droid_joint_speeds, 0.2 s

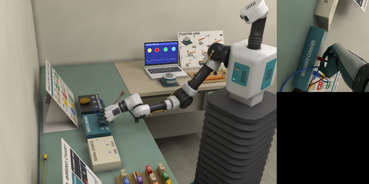R joints 22 19 76 -17 -35 -34, 613 -481 68, 36 -80 -47, 91 41 0, 1, tips 19 35 105, 18 57 108, 7 45 63, -10 43 56, -22 42 51. Torso joints 350. Base. Camera 1383 713 977, -59 -67 -46, -76 65 4

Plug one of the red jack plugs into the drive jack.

[0.02, -0.01, -0.04, -0.02, 0.02, 0.01, 0.97, -0.005, -0.055, 0.025, -0.010, 0.060, 0.030, 0.000, 0.000, 0.000, 0.000, 0.000, 0.000, 0.000, 0.000, 0.000, 0.000, 0.000, 0.000, 0.00]
